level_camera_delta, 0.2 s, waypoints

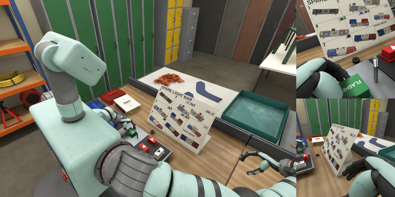R 398 591 355, -70 71 4, 6 0 100, 49, tips 12 8 105, 18 70 106, 3 70 105. L -115 743 691, 36 86 -35, -70 0 -72, 34, tips 14 -13 104, 18 -59 105, 3 -59 105. Base. Camera 806, -1 57 82, 100 1 0

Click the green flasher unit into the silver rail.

R500500500500500500501t500500500i500500500m500500500 L500506499499499501485t503459484i498525490m500513495 B500500500
